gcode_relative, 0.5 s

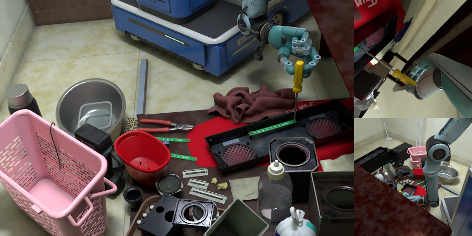R 379 596 225, 79 61 1, -61 79 -4, 16, tips 19 39 148, 28 74 149, 8 73 149, -12 52 66, -26 49 61. Camera 1322 1165 1002, -50 -58 -65, -70 71 -10

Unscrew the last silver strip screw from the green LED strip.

G91 G1 X0.4 Y0.9 Z0.1 A-0.2 B0.0 C-11.7 S1.6
M100 (thumb) -1.3 0.4 -0.8
